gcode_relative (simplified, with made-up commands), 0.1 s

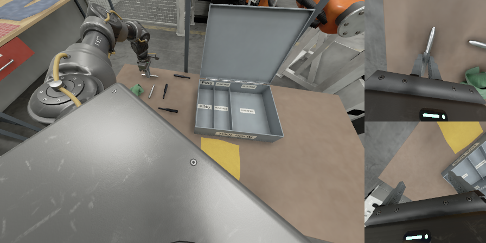R 408 -276 1212, 0 0 -100, 0 100 0, 110. L 463 695 833, 0 0 -100, -84 -54 -1, 16. Base. Head 42 62. Camera 98 43 1456, 35 32 -88, 67 -74 0

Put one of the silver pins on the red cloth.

T2 G91 G1 X-0.3 Y-0.2 Z1.1 A0.0 B0.0 C0.0 S11.6
